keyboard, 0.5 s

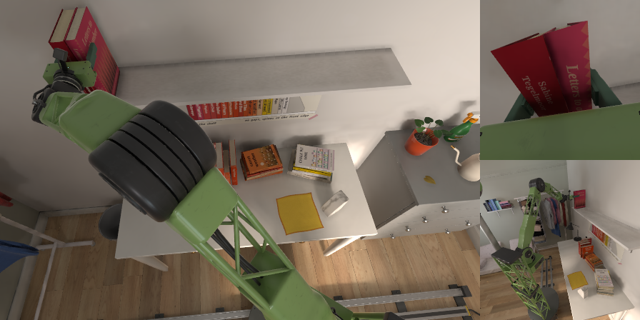R -476 497 669, -9 0 100, 100 0 9, 69. Base. Camera 2093, -1 87 50, 100 2 0

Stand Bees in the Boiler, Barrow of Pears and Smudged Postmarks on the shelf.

> r2 z15
